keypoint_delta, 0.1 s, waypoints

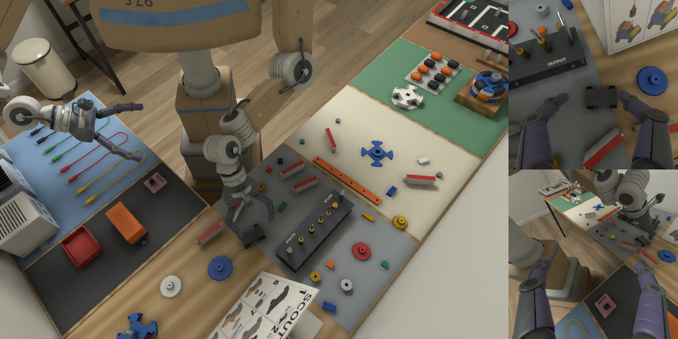R -348 626 507, 82 55 16, 9 15 -98, 126, tips 0 -74 146, 0 74 147. L -62 806 318, 25 85 -46, -88 0 -48, 75, tips 0 45 147, 0 -46 147. Base. Camera 865, -7 85 52, 100 8 0

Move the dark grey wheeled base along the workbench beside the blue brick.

R499500500501500500501500500 L492507495503499502495500498t500500500i500500500 B500500500
